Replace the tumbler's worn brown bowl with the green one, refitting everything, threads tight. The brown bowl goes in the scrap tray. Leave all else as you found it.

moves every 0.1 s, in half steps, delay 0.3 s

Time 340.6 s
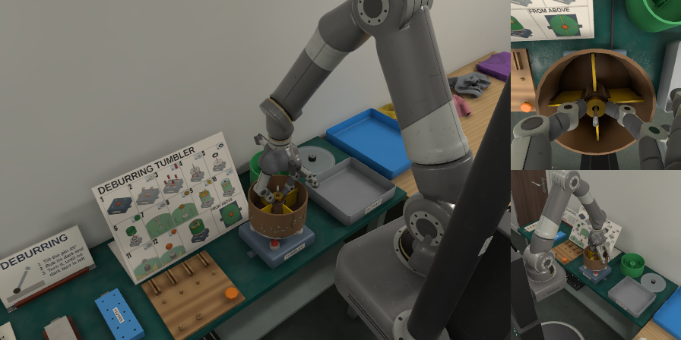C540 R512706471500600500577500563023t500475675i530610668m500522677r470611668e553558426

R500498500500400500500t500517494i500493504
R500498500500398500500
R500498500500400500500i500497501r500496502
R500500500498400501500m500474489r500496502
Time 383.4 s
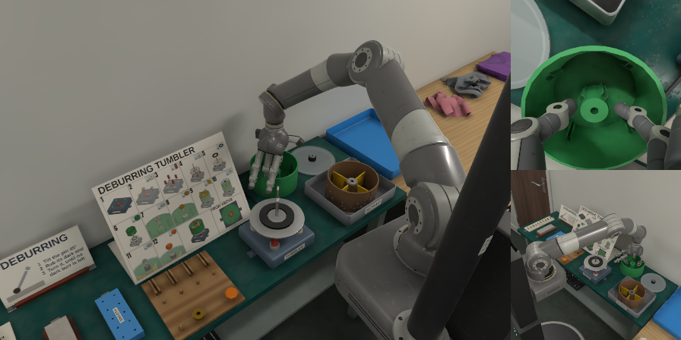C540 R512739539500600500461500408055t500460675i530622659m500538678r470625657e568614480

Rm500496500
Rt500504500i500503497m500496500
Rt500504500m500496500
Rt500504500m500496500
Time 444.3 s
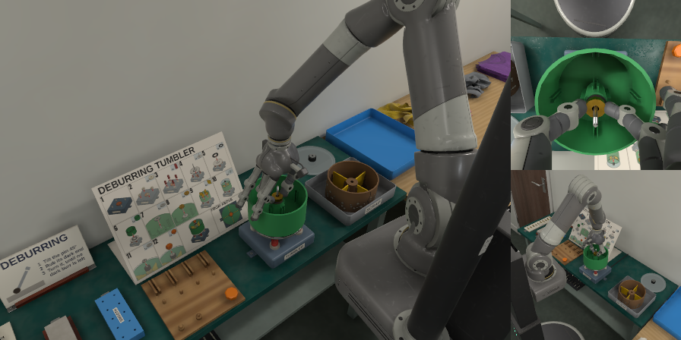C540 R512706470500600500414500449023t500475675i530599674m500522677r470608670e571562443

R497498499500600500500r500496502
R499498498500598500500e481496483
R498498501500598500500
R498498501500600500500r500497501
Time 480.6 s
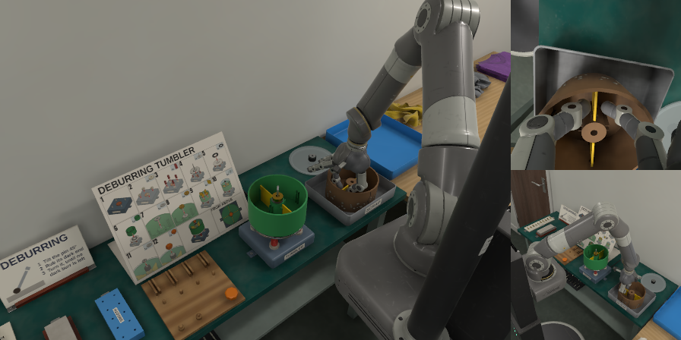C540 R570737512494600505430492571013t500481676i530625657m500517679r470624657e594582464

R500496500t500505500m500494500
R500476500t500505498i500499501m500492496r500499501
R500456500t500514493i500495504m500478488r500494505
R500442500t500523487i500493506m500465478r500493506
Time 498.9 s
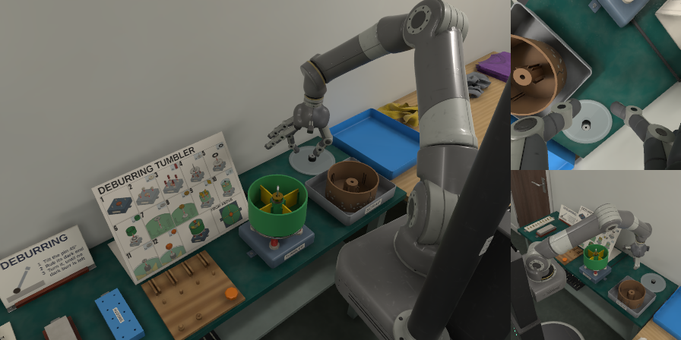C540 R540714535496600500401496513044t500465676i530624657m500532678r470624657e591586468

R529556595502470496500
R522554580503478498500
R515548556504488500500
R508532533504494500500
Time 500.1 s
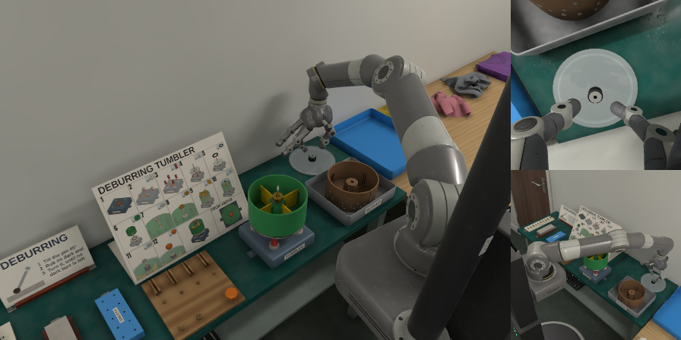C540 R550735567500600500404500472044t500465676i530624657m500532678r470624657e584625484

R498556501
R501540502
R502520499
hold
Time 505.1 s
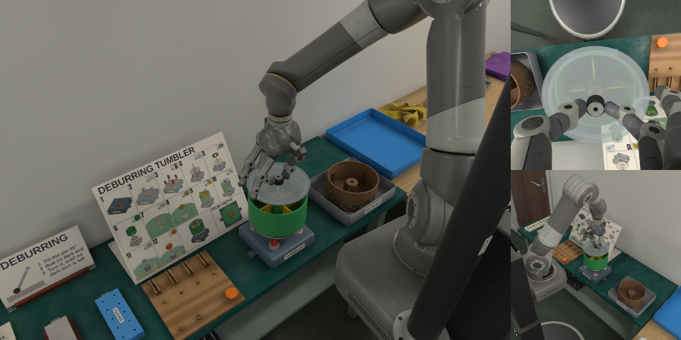C540 R512689470500600500413500451024t500475675i530594676m500522678r470595676e582558437

R500504500
R501512502
R501516502
R501516502
R500512500
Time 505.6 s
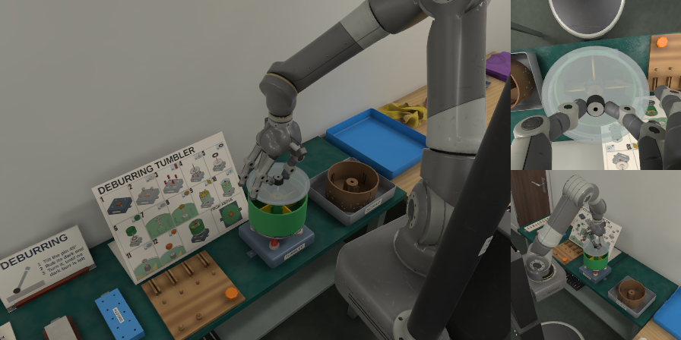C540 R512689470500600500413500451024t500475675i530594676m500522678r470595676e582558437

R500504500501500502500
hold
hold
hold
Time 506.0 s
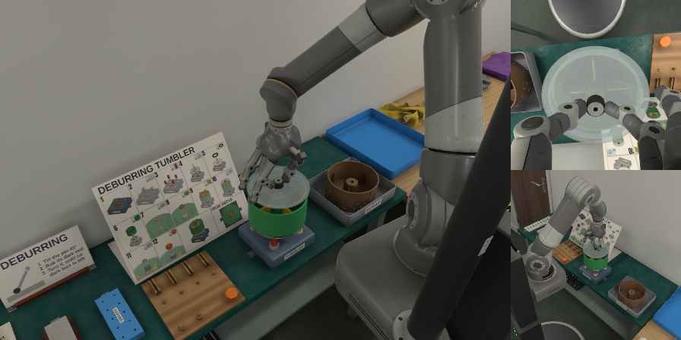C540 R512693471500600500413500451024t500475675i530594676m500522678r470595676e581559440

R500512500
R500522500
R500520500
R500512500
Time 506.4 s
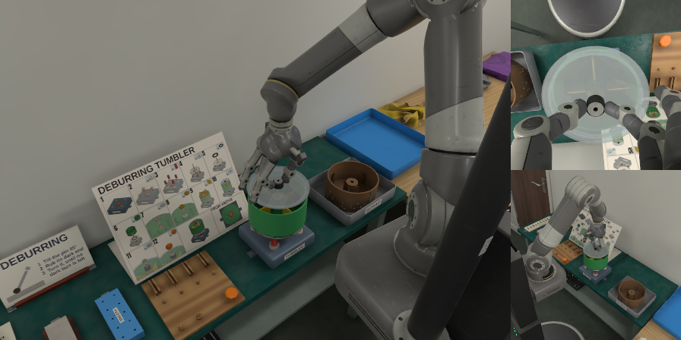C540 R512693471499600500413499451024t500475675i530594676m500522678r470595676e581559440

R502506499
R500502500
R500504500
R500508500
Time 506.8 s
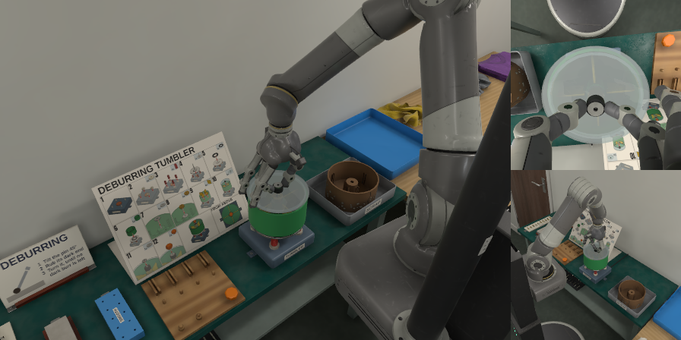C540 R512697471499600500413499451024t500475675i530594676m500522678r470595676e580561442

R499508498
R500506500
hold
R500500500
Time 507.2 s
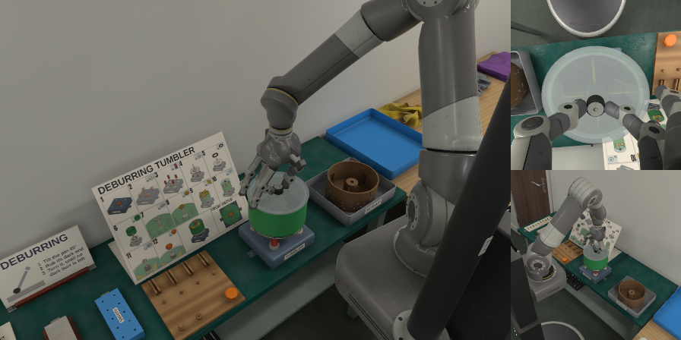C540 R512698471499600500413499451024t500475675i530594676m500522678r470595676e580562443

hold
hold
Rt500509497m500484495
R500500500500498500500t500503499m500495498
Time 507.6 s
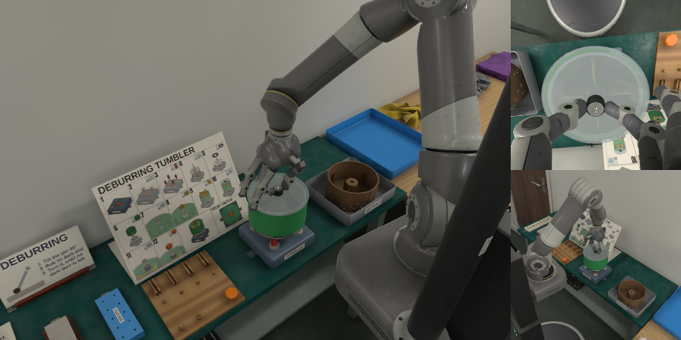C540 R512699471499600500413499451024t500475675i530594676m500522678r470595676e579562444

Rt500499500m500501500
Rt500498500m500502500
R500498500t500497500m500503500
R500492500t500496500m500504500
R500472500t500492500i500514493m500507500r500514493
R498450497t500494500i500517491r500520489
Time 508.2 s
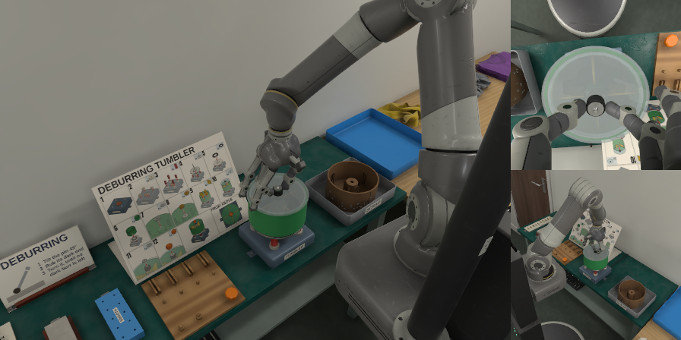C540 R512699471499600500413500450027t500474675i530594676m500524678r470595676e579562444

R491440482i500520488m500505500r500522486
R481446465500498500500i500518488r500515489
R462478436499492498500t500499500m500501500r500511491e485488479
R447510415499488498500i500508493e468502501
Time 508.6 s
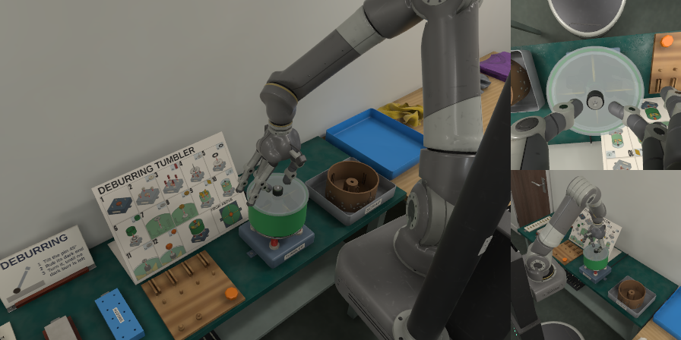C540 R512693471499600501413499450040t500467676i530605671m500530678r470606671e581559439

R442532407500482500500r500504497
R445544407500476500500r500502498
R447554411500472500500i500502499
R448560417498466501500
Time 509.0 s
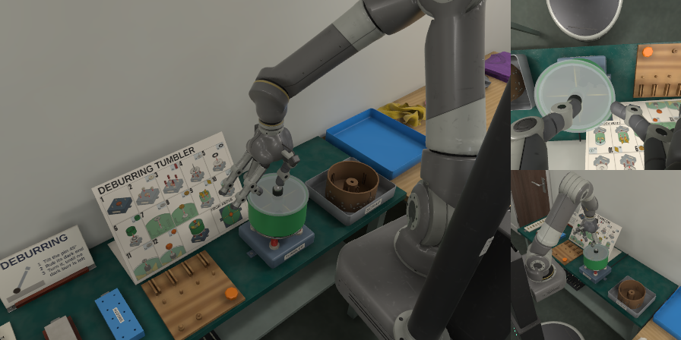C540 R504688457500600501416500446043t500466676i530622659m500532678r470622659e578556434

R452568419498462501500
R455574424498462501500r500501500
R459582431500464500500
R464590440500470500500e411560518
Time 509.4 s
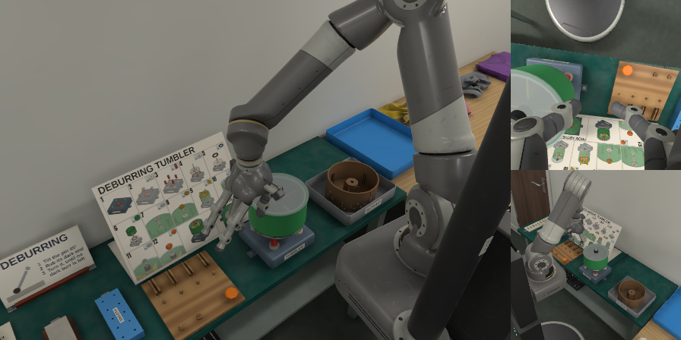C540 R492699437500600500430500429043t500466676i530625657m500532678r470624657e563561439

R472594454499476503500
R482594469499482503500
R491572485501488502500
R497544495501492502500
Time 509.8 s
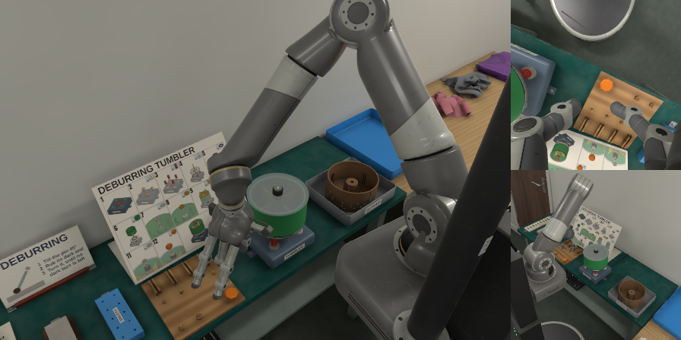C540 R483718422501600500451501413043t500466676i530625657m500532678r470625657e543574444

R500518500
hold
hold
hold
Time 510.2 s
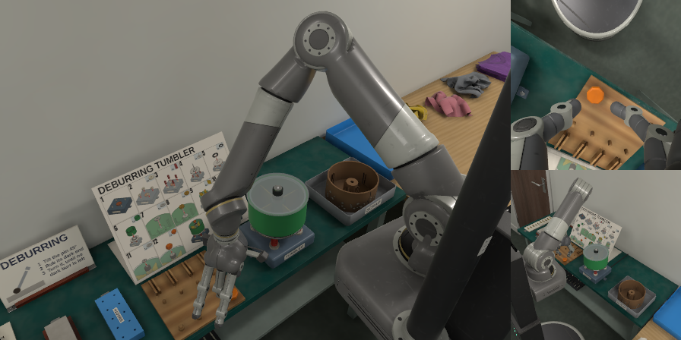C540 R480734417501600500461501408043t500466676i530625657m500532678r470625657e530584444

R500528500
R498552501500498500500
R497552499
R500538500
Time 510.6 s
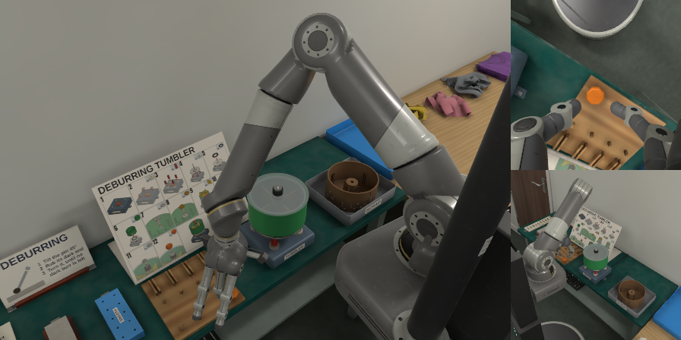C540 R480735417500600500461500408043t500466676i530625657m500532678r470625657e530585444

R503520501
hold
R500500500
hold
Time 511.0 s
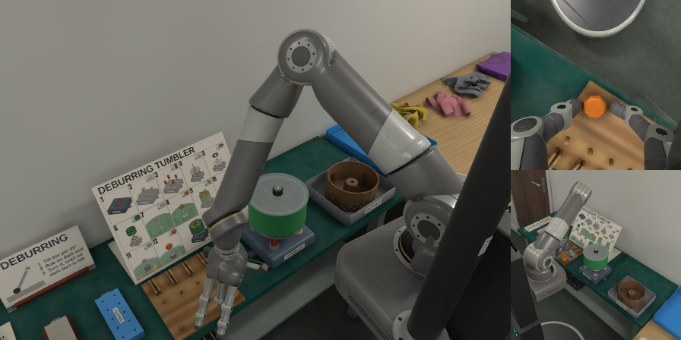C540 R480746417501600500462500407043t500466676i530625657m500532678r470625657e523592445

Rt500504500m500496500
Rm500495500
Rt500504500
Rt500504500m500495500
Rt500504500m500495500
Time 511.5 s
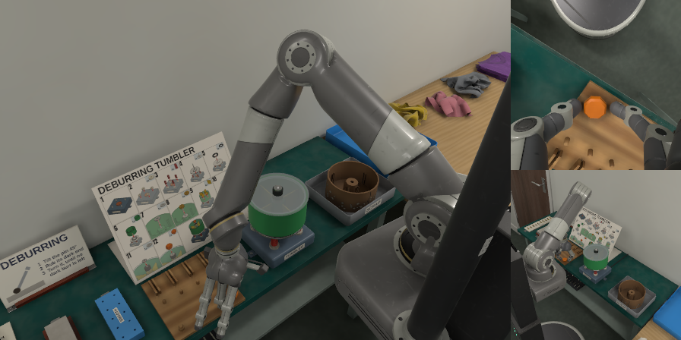C540 R480746417500600500462500407040t500467676i530625657m500531678r470625657e523592444

Rt500501500m500499500
Rt500508497i500498502m500486495r500498502
Rt500518493i500494505m500472488r500495505
R500496500t500526490i500492506m500461482r500492507
R500478500i500492506m500463482r500492507
R501456502i500492506m500463482r500492506e529472506
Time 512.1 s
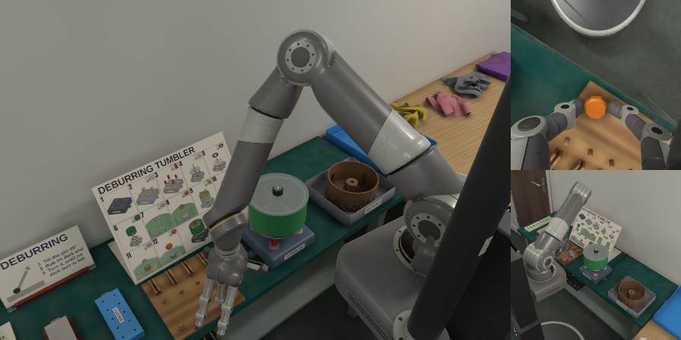C540 R480746417500600500462500407032t500471676i530624657m500526678r470625657e523592444

R503430505500496500500i500492505r500492506e549456508
R510410513500492500500i500492505r500493505
R514398524500488500500i500492505r500493505
R522396533499484498500i500492505r500496503
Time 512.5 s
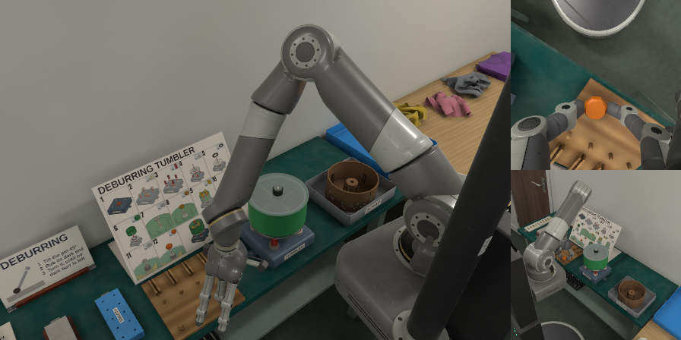C540 R479741417500600500462500407029t500472675i530615665m500525677r470615665e526589445

R530402547499478498500i500492505r500498501
R535408558499472498500i500491504r500500499
R539416565499466498500e599462506
R545422571499462498500i500495502
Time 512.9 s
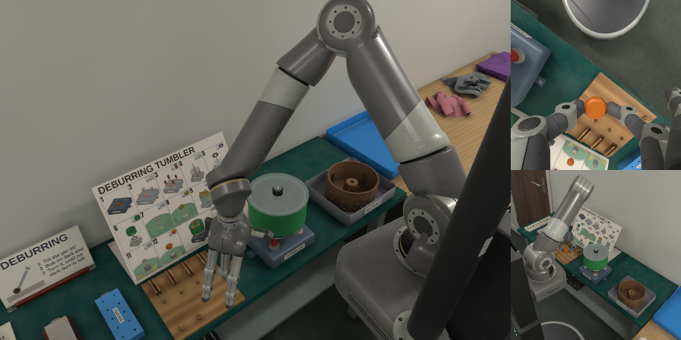C540 R483719422500600501471500404029t500472675i530605671m500525677r470608671e543575445

R549430578499462498500
R549438582499464498500
R552444588500468500500
R554452591500472500500
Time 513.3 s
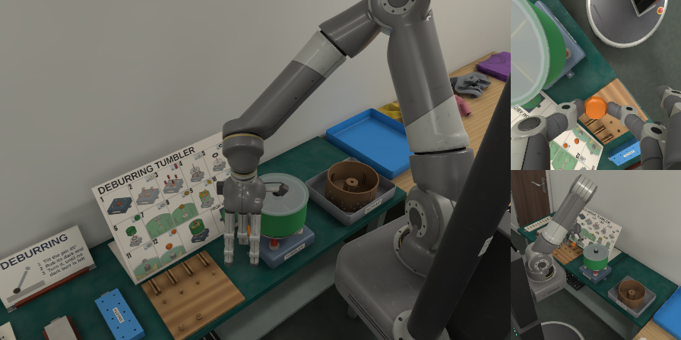C540 R491700436500600500496500400029t500472675i530596675m500525677r470602674e565565445

R553462589499478498500
R550474584499482498500
R538492568502488499500e536510513
R526506543502494499500e521512515
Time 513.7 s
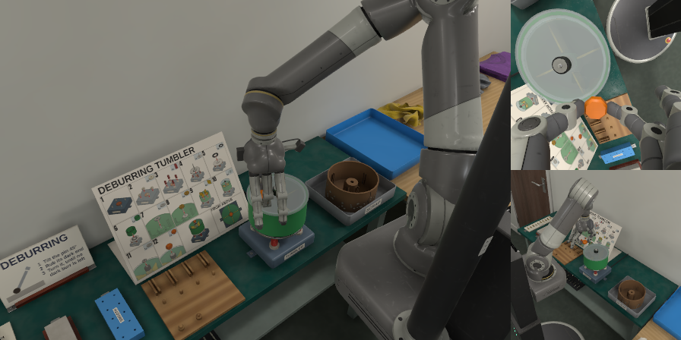C540 R503687455499600500521500402029t500472675i530595676m500525677r470602674e583561443

R512508521e507506508
hold
hold
hold
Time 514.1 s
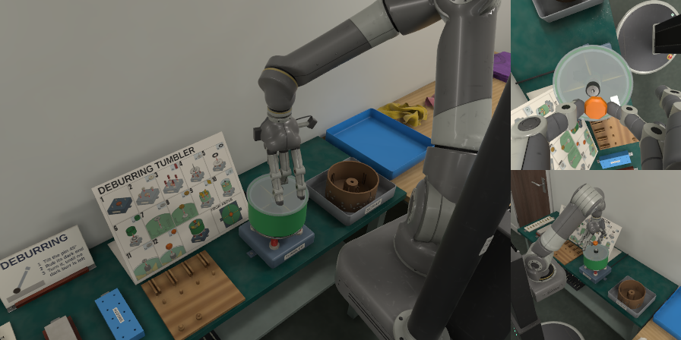C540 R512685470500600500531500405029t500472675i530595676m500525677r470602674e592563445

R501518502
R501536502
R499536503
R500528500
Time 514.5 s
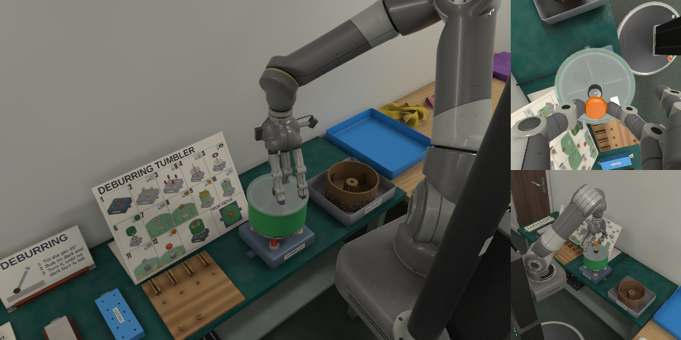C540 R512685470500600500531500405029t500472675i530595676m500525677r470602674e592563445

R502514499
R500504500
hold
hold
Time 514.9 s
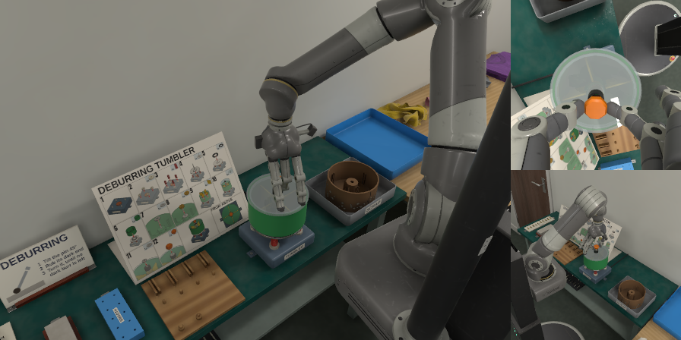C540 R512693471500600500530500405029t500472675i530595676m500525677r470602674e590566449

hold
R502500499500514500500
R502500499500536500500
R502500499500566500500
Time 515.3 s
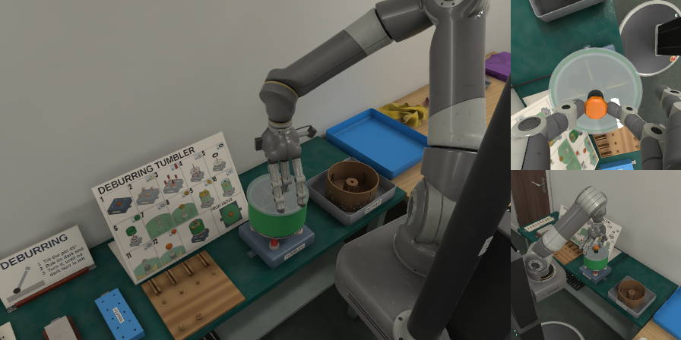C540 R512693471500600500531500405029t500473675i530595676m500525677r470602674e589566449

R502500499500590500500
R501500497500600500500
R499500498500604500500
R499500498500604500500e478484478
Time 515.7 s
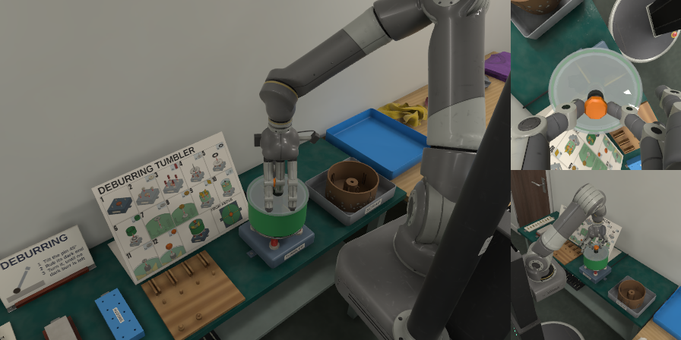C540 R512693471500600500494500400029t500472675i530595676m500525677r470602674e588565447

R499500498500602500500
R499500498500602500500
R499500498500602500500
R499500498500602500500
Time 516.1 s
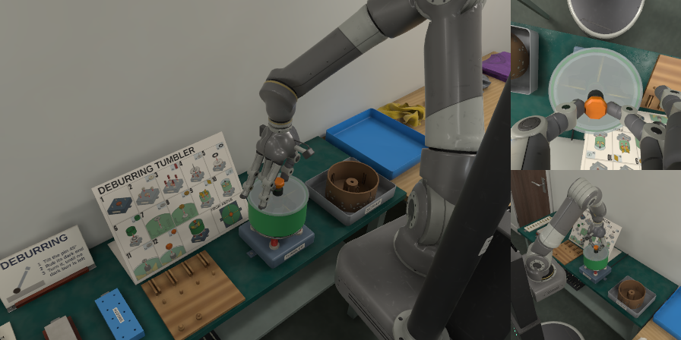C540 R512693471500600500424500435029t500472675i530595676m500525677r470602674e582561442

R499500498500602500500
R497500499500602500500e480492482
R497500499500602500500
R497500499500602500500
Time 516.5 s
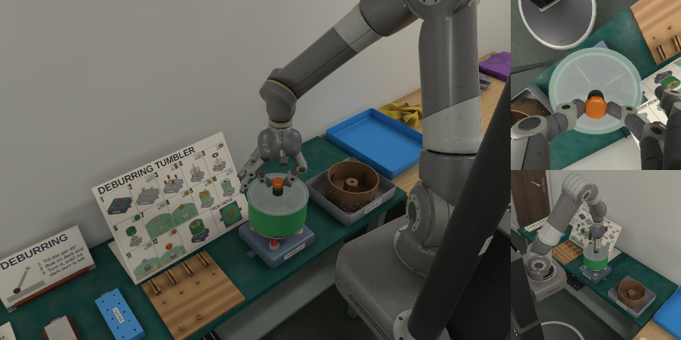C540 R512693471500600500400500509029t500473675i530595676m500525677r470602674e577558437

R497500499500602500500
R497500499500602500500
R497500499500602500500
R496500500500602500500e486498488
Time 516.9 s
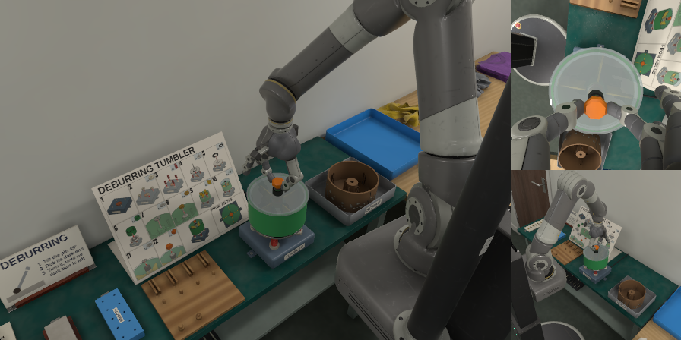C540 R512693471500600500437500578029t500472675i530595676m500525677r470602674e572556432

R497500502500602500500
R498500501500600500500
R498500501500602500500
R498500501500602500500
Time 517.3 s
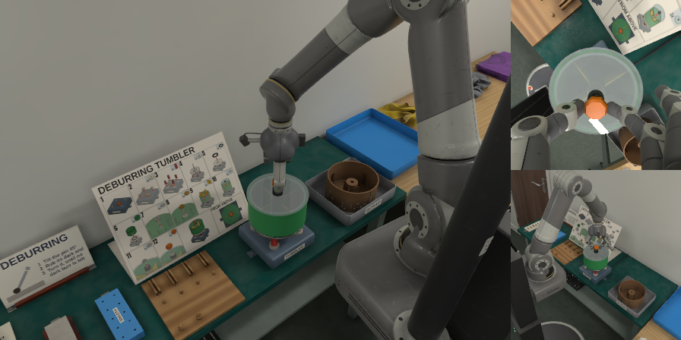C540 R512693471500600500511500599029t500472675i530595676m500525677r470602674e568555428

R498500501500602500500
R498500501500602500500
R498500501502602499500
R499498503502602499500e488498491
